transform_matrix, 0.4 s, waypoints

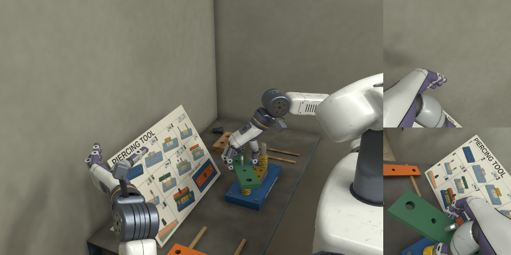R 431 -318 981, 0 0 -100, 80 59 0, 48, tips 16 17 124, 24 80 125, 6 80 126, -10 42 56, -22 42 51. L 587 45 1196, 28 -95 13, -96 -28 2, 96, tips 15 12 123, 21 -106 124, 4 -106 125, -13 -107 122, -28 -104 102. Base. Camera 43 628 1632, 46 -77 -45, -87 -48 -6
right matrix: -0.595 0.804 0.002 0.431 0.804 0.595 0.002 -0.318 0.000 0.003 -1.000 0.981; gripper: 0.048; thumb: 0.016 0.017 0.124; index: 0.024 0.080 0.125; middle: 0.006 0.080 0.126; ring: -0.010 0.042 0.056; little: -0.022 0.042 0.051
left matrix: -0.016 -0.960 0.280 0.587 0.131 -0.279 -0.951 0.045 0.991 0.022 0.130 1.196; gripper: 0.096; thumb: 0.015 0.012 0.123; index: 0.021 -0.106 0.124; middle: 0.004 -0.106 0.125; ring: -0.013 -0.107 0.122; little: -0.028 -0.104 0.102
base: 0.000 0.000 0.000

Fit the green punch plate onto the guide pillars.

right matrix: -0.177 0.984 0.004 0.432 0.984 0.177 -0.001 -0.409 -0.002 0.003 -1.000 0.987; gripper: 0.033; thumb: 0.018 0.050 0.115; index: 0.023 0.063 0.122; middle: 0.006 0.063 0.121; ring: -0.010 0.041 0.057
left matrix: -0.016 -0.960 0.280 0.586 0.132 -0.280 -0.951 0.046 0.991 0.021 0.131 1.196
